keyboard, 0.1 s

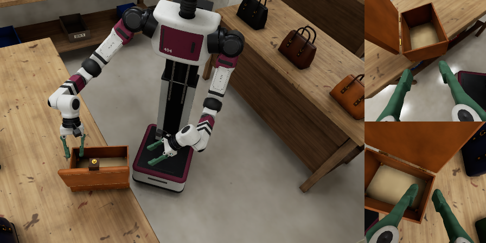R -306 1049 626, 9 82 -56, -97 -6 -24, 33. L 9 1078 660, -70 71 -9, -13 0 99, 60. Camera 1233, 10 78 62, 99 -13 0

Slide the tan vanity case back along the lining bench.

R> a9 f14 w6 i2 e2 l1 z3 L> z20
